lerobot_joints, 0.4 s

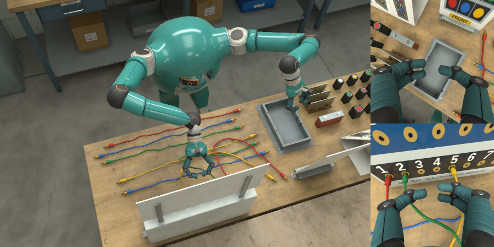R joints 142 62 -110 111 -124 67 9, 650 -151 1008, 79 -11 -60, -13 -99 1, 18, tips 0 -18 130, 12 17 131, -12 17 131. L joints 113 85 -50 110 -96 115 -20, 510 345 1093, 35 31 -89, 42 -89 -15, 22, tips 0 20 130, 12 -19 131, -12 -19 131. Torso joints 386. Base. Camera 1146 -378 2390, -47 16 -87, 31 95 0
{"right_j1.pos": 141.9, "right_j2.pos": 62.4, "right_j3.pos": -109.6, "right_j4.pos": 111.3, "right_j5.pos": -124.2, "right_j6.pos": 66.7, "right_j7.pos": 8.6, "right_grip.pos": 14, "right_thumb_x.pos": 0.0, "right_thumb_y.pos": -18.1, "right_thumb_z.pos": 129.6, "right_index_x.pos": 11.5, "right_index_y.pos": 17.2, "right_index_z.pos": 130.7, "right_middle_x.pos": -11.5, "right_middle_y.pos": 17.0, "right_middle_z.pos": 130.6, "left_j1.pos": 112.9, "left_j2.pos": 84.8, "left_j3.pos": -49.5, "left_j4.pos": 109.9, "left_j5.pos": -96.3, "left_j6.pos": 115.2, "left_j7.pos": -20.4, "left_grip.pos": 17, "left_thumb_x.pos": 0.0, "left_thumb_y.pos": 19.9, "left_thumb_z.pos": 129.8, "left_index_x.pos": 11.5, "left_index_y.pos": -18.8, "left_index_z.pos": 130.7, "left_middle_x.pos": -11.5, "left_middle_y.pos": -18.8, "left_middle_z.pos": 130.7, "t1.pos": 386.1, "forward.pos": 0.0, "left.pos": 0.0, "turn_left.pos": 0.0}

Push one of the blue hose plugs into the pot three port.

{"right_j1.pos": 142.6, "right_j2.pos": 66.8, "right_j3.pos": -113.5, "right_j4.pos": 109.9, "right_j5.pos": -120.6, "right_j6.pos": 76.2, "right_j7.pos": 11.4, "right_grip.pos": 14, "right_thumb_x.pos": 0.0, "right_thumb_y.pos": -17.9, "right_thumb_z.pos": 128.9, "right_index_x.pos": 11.5, "right_index_y.pos": 17.3, "right_index_z.pos": 130.6, "right_middle_x.pos": -11.5, "right_middle_y.pos": 17.4, "right_middle_z.pos": 130.4, "left_j1.pos": 112.9, "left_j2.pos": 84.8, "left_j3.pos": -49.6, "left_j4.pos": 109.9, "left_j5.pos": -96.4, "left_j6.pos": 115.3, "left_j7.pos": -20.4, "left_grip.pos": 18, "left_thumb_x.pos": 0.0, "left_thumb_y.pos": 20.1, "left_thumb_z.pos": 129.8, "left_index_x.pos": 11.5, "left_index_y.pos": -19.5, "left_index_z.pos": 130.4, "left_middle_x.pos": -11.5, "left_middle_y.pos": -19.5, "left_middle_z.pos": 130.4, "t1.pos": 385.7, "forward.pos": 0.2, "left.pos": 0.0, "turn_left.pos": 0.0}
